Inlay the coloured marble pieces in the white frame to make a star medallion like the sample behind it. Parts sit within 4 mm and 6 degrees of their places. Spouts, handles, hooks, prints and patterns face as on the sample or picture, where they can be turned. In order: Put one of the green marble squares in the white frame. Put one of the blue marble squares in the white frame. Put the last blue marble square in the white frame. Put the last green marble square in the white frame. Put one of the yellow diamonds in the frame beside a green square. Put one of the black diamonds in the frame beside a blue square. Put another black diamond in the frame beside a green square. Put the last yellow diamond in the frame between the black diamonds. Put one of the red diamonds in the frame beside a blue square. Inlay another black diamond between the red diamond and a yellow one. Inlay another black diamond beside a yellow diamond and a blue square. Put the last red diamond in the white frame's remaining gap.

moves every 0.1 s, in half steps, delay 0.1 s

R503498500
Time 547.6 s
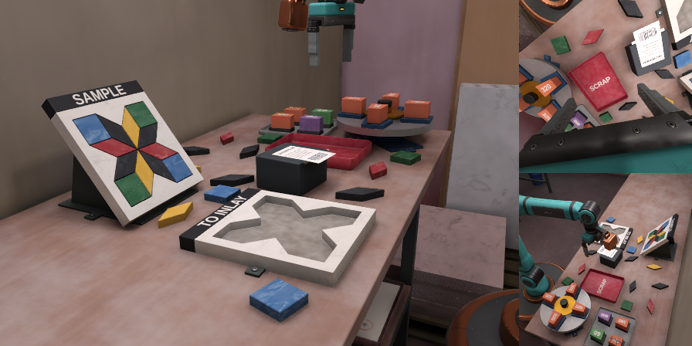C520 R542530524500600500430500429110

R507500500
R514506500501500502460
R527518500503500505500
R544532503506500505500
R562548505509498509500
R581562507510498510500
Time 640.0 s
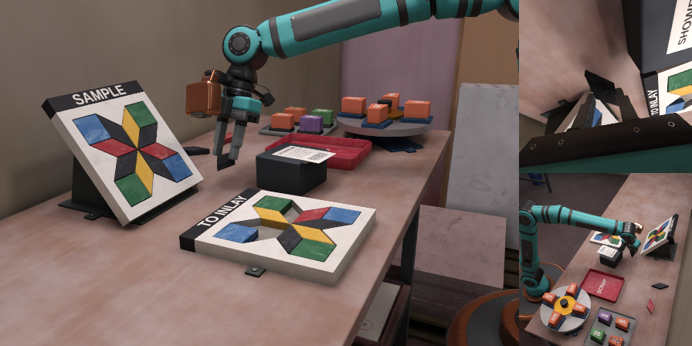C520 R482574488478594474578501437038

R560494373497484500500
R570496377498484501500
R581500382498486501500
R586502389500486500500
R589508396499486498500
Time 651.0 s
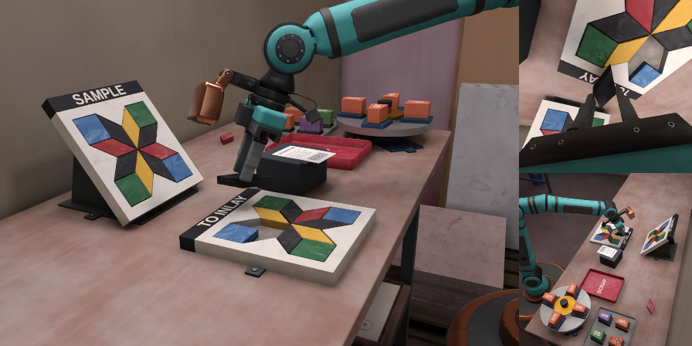C520 R493571446464592489529500404038

R532534424
R522530451
R512524472
R506516488
hold
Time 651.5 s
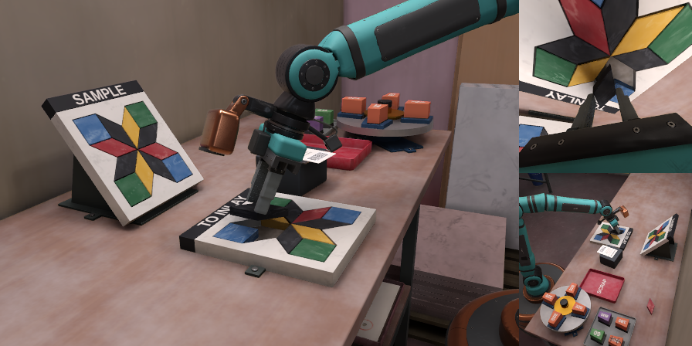C520 R499578431464592489530501405038

R503498498500498500500
R503496500
hold
hold
hold
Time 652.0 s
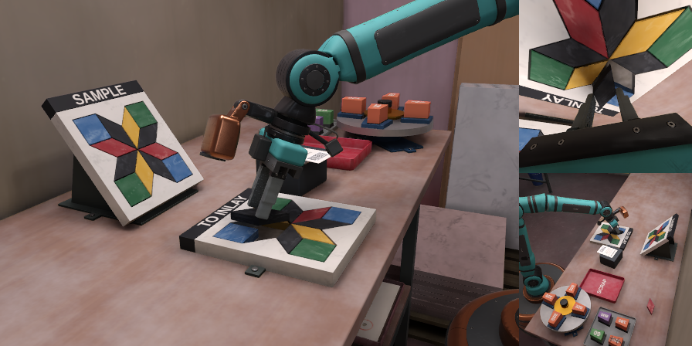C520 R499580431464593489531500405038

R503498500
R503502500
R503506500
R503506500
R503506500
R503506500
R502506499
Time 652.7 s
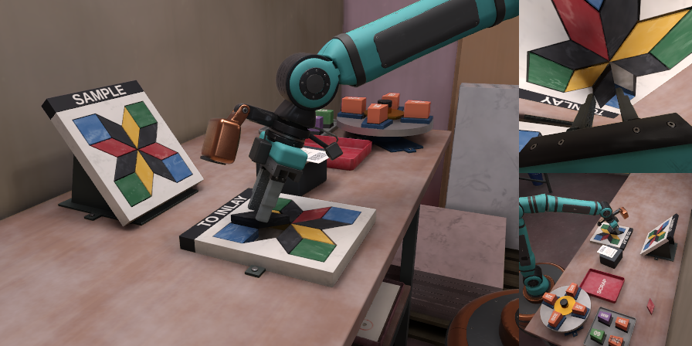C520 R500581431464593489531500405038

R500506500
R500506500
R501506502
R503504500
hold
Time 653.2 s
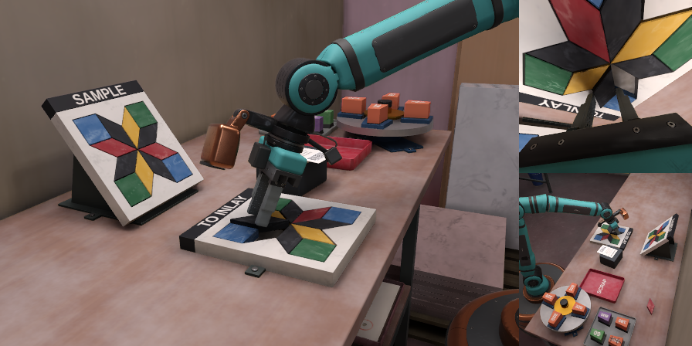C520 R499584431464593489531500405038

hold
hold
R503496500500500500510
R503496500500500500508
hold
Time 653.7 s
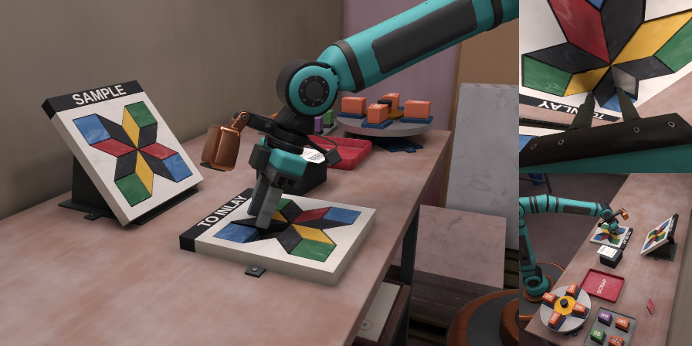C520 R499584431464593489531500405045

hold
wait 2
R499490506500504500500
R496482515500508500509
R488472535500514500500
R478468559500520500500
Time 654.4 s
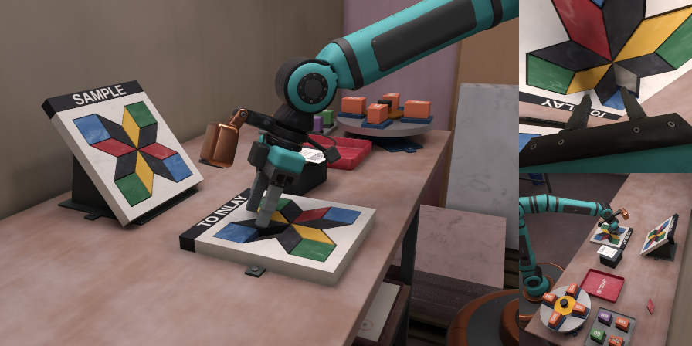C520 R499582432464593490528500404055

R467468589500528500500
R460472611500534500500
R458476625500538500500
R457478630501540502500
R458482635501542502500
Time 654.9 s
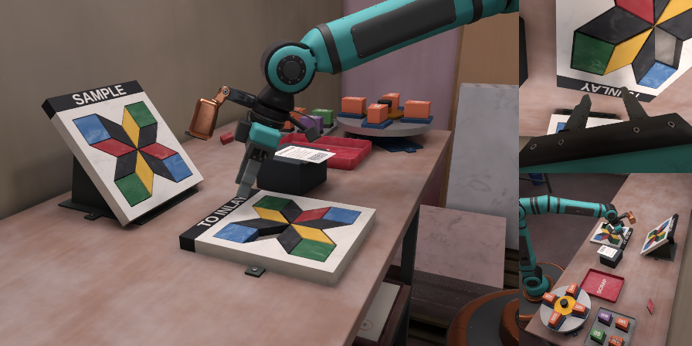C520 R491577453463593497507499400055

R462484637501542502500
R464486637500542500500
R466488639502542499500
R468490639503542500500
R471492640503542500500
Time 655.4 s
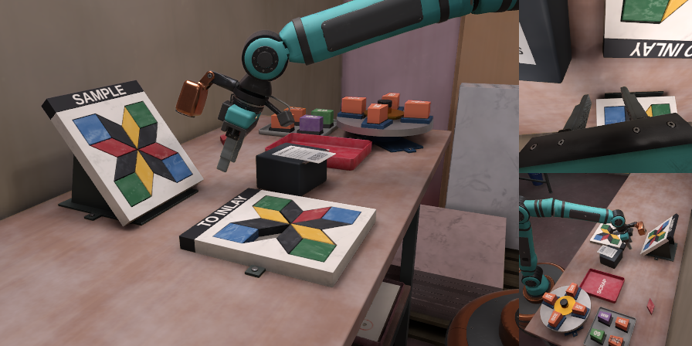C520 R482574481464593508476499403055

R477492641501542502500
R477494641500544500500
R479494641500544500500
R482498642502544499500
R485498642503542500500
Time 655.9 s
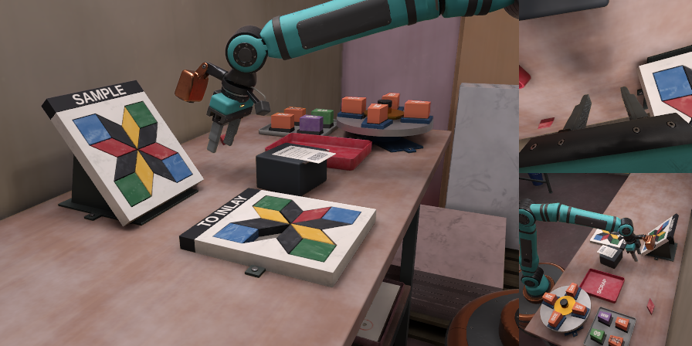C520 R476573511468593518448499415055

R488498643503542500500
R492500642503542500500
R494502641502542499500
R497504642502542499500
R499506642500542500500
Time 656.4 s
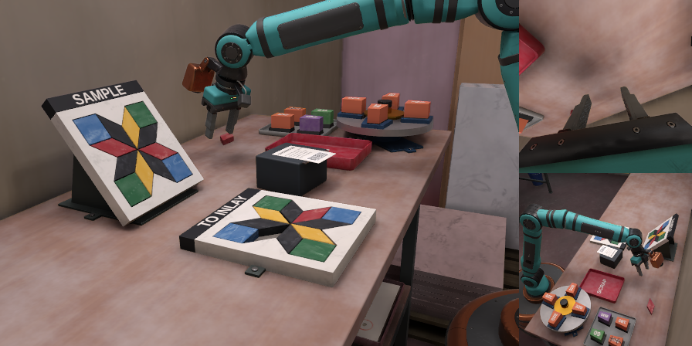C520 R474574540476593528424500435055

R502506643501542502500
R504508639501540502500
R507512635503538500500
R508516626502536499500
R510520608502532499500
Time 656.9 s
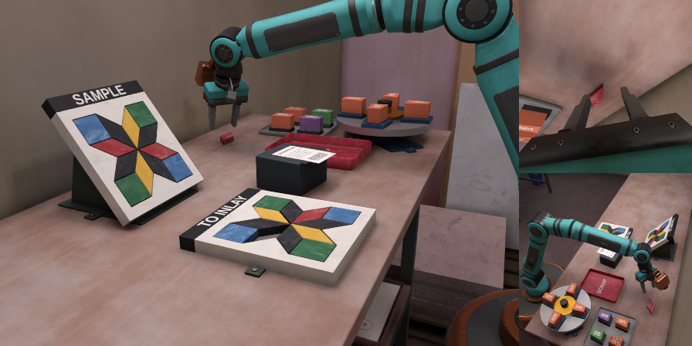C520 R474576570485593533409500459055

R509522586500526500500
R509520558501518502500
R506520533500512500500
R503512515
hold
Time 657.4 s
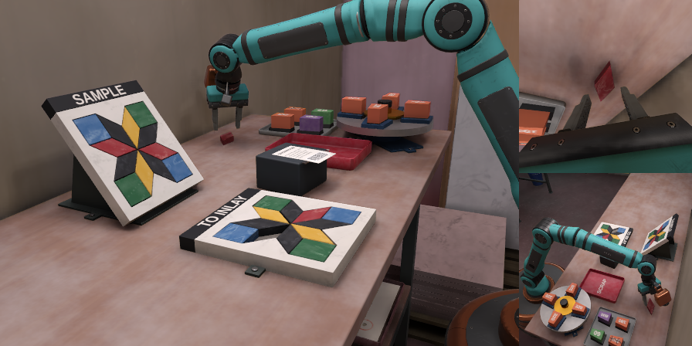C520 R475581585490593535403500475055

hold
hold
R501502502
R501510504501502502500
R500518507
R500520510500504500493
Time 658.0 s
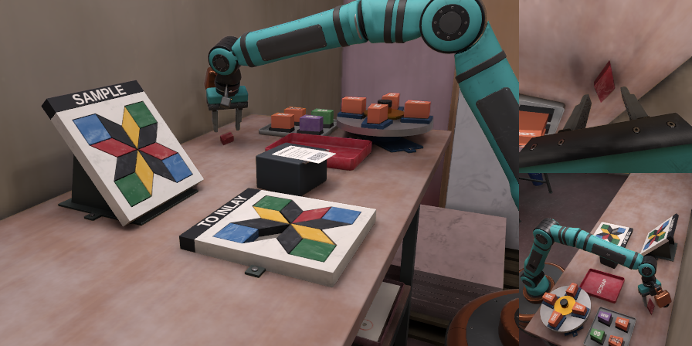C520 R474583586491593536403500476055

R500518507
R501516504
R503510500
hold
hold
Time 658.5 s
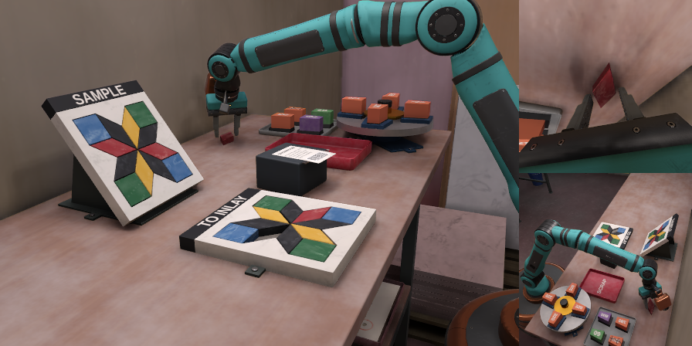C520 R474587587492593536403500477048

hold
R502498499501500502481
hold
hold
R503498500
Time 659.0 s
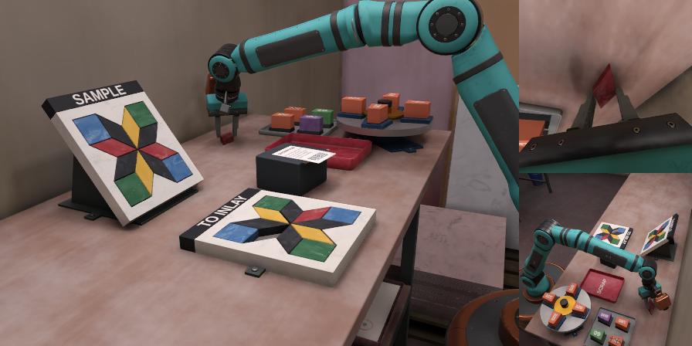C520 R474587586491593536403500477038

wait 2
R502486499500498500500
R503474493500494500500
R507452478500488500500
R510438459500480500500
R515430431500470500500
R518430407500460500500
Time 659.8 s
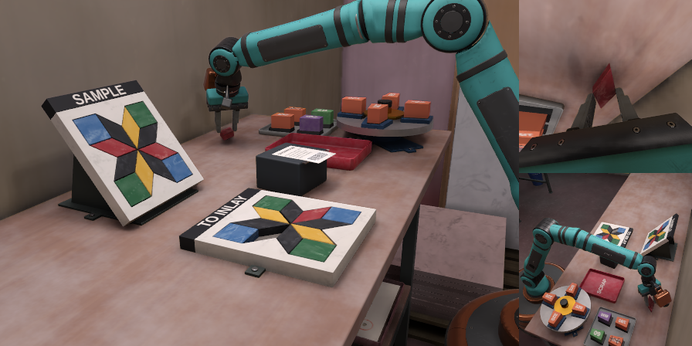C520 R474582584489593535404500471038

R521438390500456500500
R521446383500452500500
R522458382498452501500
R522464382498452501500
R522468382498452501500
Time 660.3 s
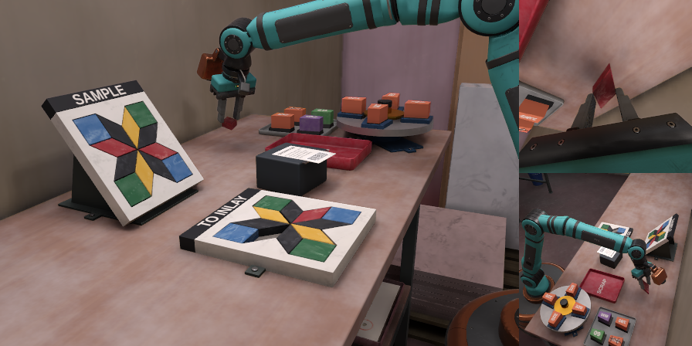C520 R478570562479593531418501443038

R522470382498452501500
R522474385500452500500
R522476385498454501500
R522480385498454501500
R522482382497452500500
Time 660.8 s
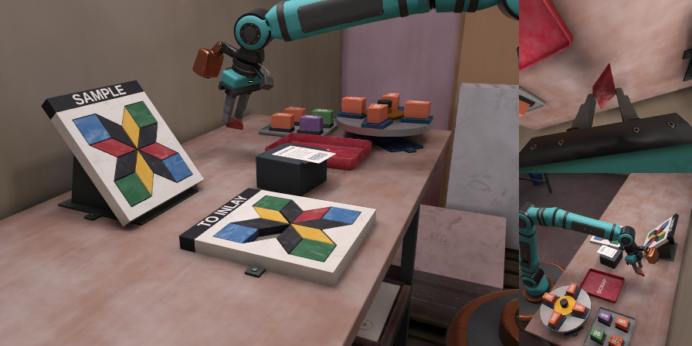C520 R483564537469593522442500418038

R522484382499452498500
R521486383499452498500
R522488385498452501500
R522490385498452501500
R522490385498452501500
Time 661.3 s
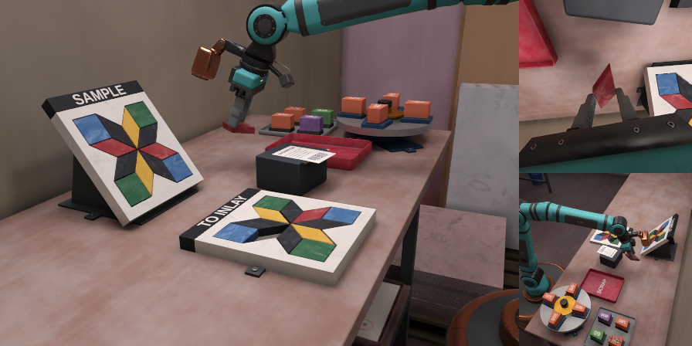C520 R487562513465593510474501403038

R522492385499452498500
R521494383499452498500
R521496383497452500500
R521498383498452501500
R522500385498452501500
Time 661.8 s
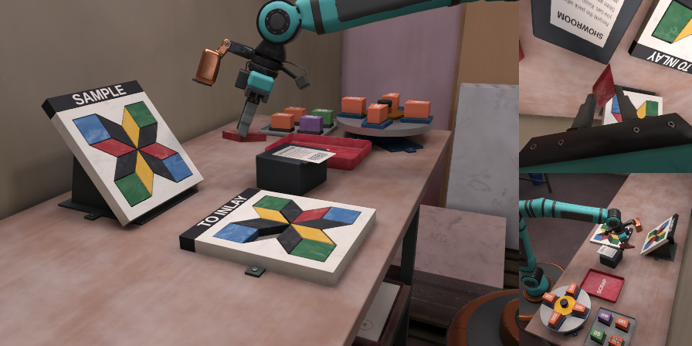C520 R491561488463593497509501400038

R522500385498452501500
R521504383497452500500
R521508383499452498500
R522510382499452498500
R522512382499452498500
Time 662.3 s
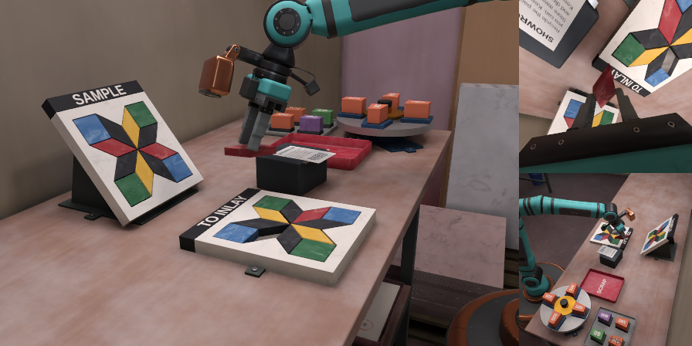C520 R496562461467593483546500411038

R521516380497452500500
R519522381497452500500
R521528383499452498500
R520538386500454500500
R520546393500456500500
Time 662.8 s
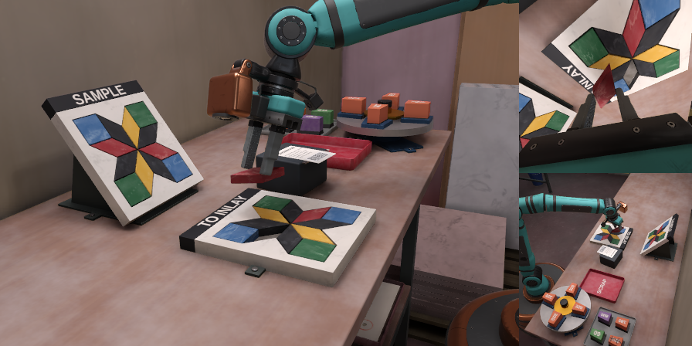C520 R500566439474593474571500430038

R517552412497464500500
R513554435497470500500
R507548461499480498500
R505538479
R504520492500496500500
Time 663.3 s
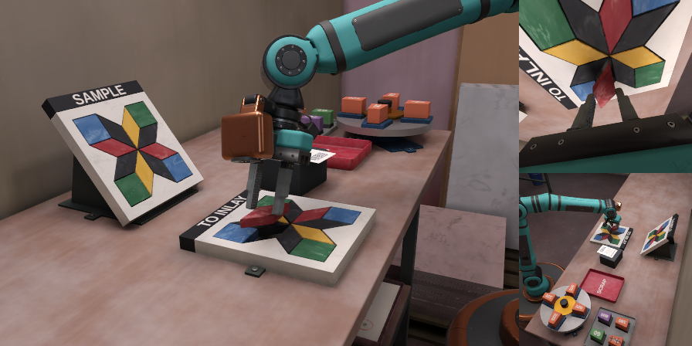C520 R503577422482593468587500451038

hold
hold
hold
R501498502
R501500502
R501504502
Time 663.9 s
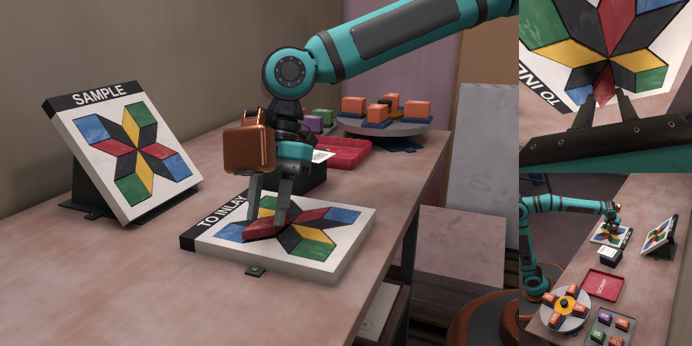C520 R503580421483593467588500452038

R503506500
R503506500
R503506500
R503506500
R502508499
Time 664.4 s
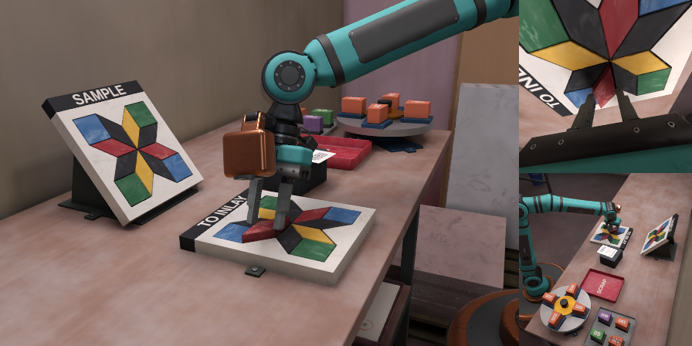C520 R503582421483593467588500452038

R502508499
R502506499
R503504500
hold
hold
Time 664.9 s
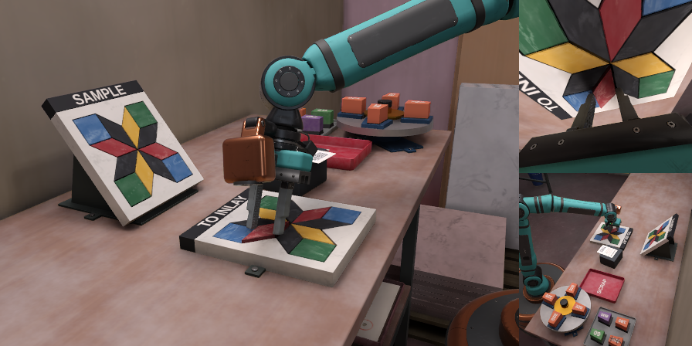C520 R503584421483593467588500452038

hold
R502498499500500500510
R502498499500500500508
hold
hold
hold
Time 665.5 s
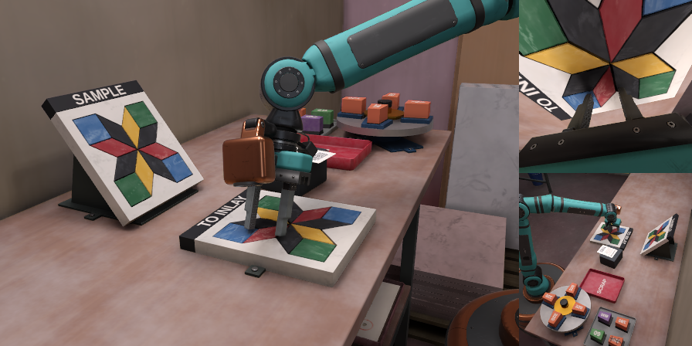C520 R503584421483593467588499452046

hold
R504486502
R506472505500500500540
R512448514500500500540
R521430527500500500540
R538414547500500500538
R552406566
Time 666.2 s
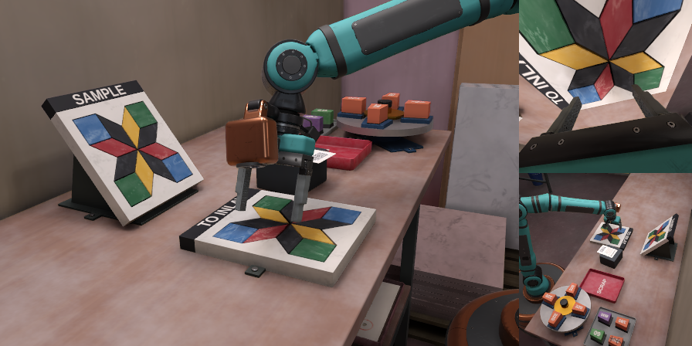C520 R504576423483593467588499452100

R563410583
R569416591501500502500
R571426594
R569434591
R561448580
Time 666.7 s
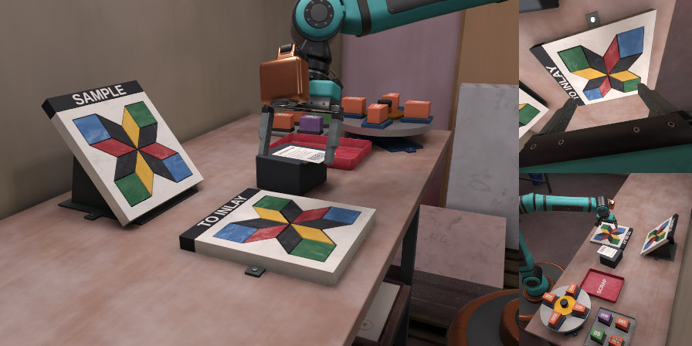C520 R517558441482593467588500452110

R550460568
R536472548
R526482533
R514488517
hold
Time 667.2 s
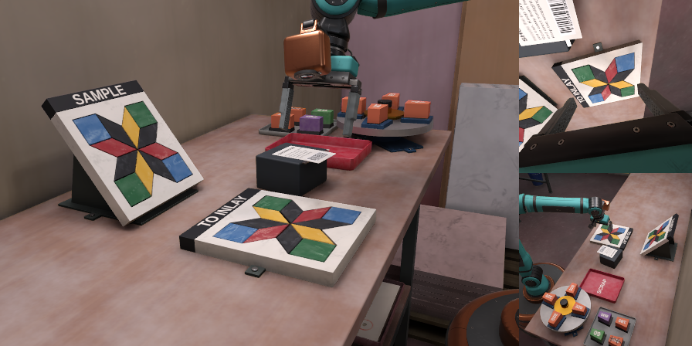C520 R526552453482593467588500452110

hold
hold
hold
hold
hold
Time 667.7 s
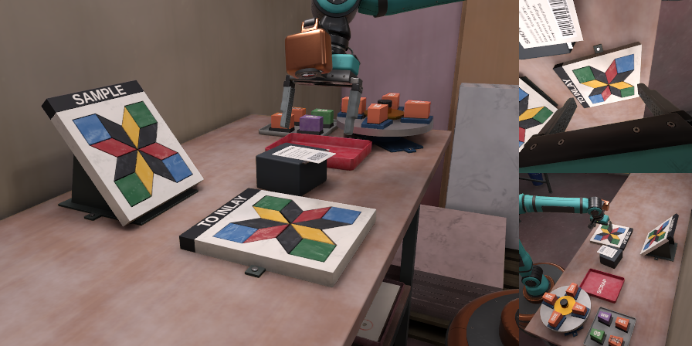C520 R526551454482593468588500452110

hold
hold
hold
hold
hold
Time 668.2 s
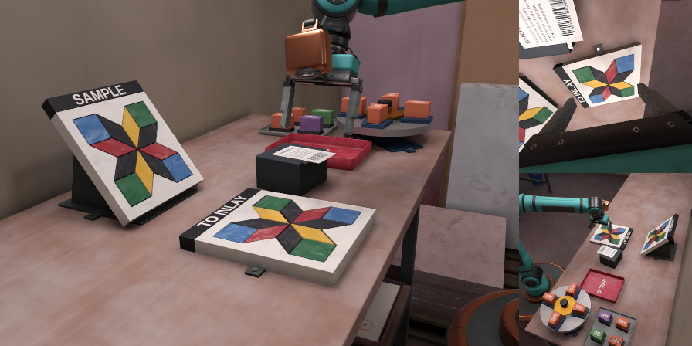C520 R526551454482593468588500452110

done
